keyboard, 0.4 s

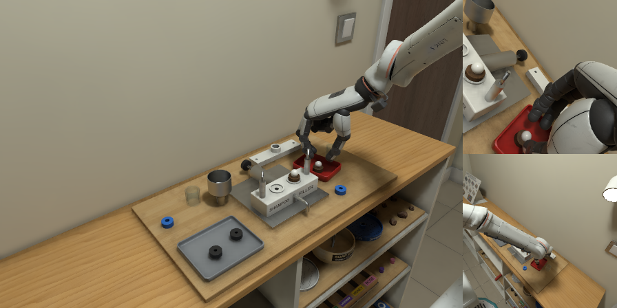R 219 499 813, -3 100 4, -89 -5 46, 28, tips 22 42 177, 34 91 178, 9 91 178, -14 58 88, -31 55 79. Base. Camera 577, -2 52 85, 100 4 0

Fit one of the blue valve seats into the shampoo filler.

> r2 thumb -1 -1 0 index 0 1 0 middle 0 2 0 ring 0 0 3 little 0 0 3
